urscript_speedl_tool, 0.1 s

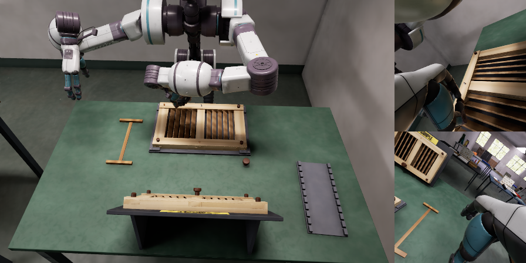R -501 777 921, -1 100 0, -4 0 -100, 119, tips 21 -14 152, 30 130 154, 6 130 155. L -70 953 985, 3 100 4, -79 5 -61, 3, tips 24 -41 133, 27 -71 135, 9 -56 79. Base. Camera 1055, 0 76 65, 100 0 0

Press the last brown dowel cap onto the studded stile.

speedl(in_tool([0.000, 0.000, 0.000, 0.00, 0.00, 0.00]), a=5) # right
rq_move(0) # right
set_thumb([0.000, 0.000, 0.000]) # right
set_index([0.000, 0.000, 0.000]) # right
set_middle([0.000, 0.000, 0.000]) # right
speedl(in_tool([-0.234, 0.120, 0.013, 0.02, 0.04, 0.85]), a=5) # left
rq_move(255) # left
set_thumb([0.000, 0.000, 0.000]) # left
set_index([0.000, 0.000, 0.000]) # left
set_middle([0.000, 0.000, 0.000]) # left
set_base([0.000, 0.000, 0.00])
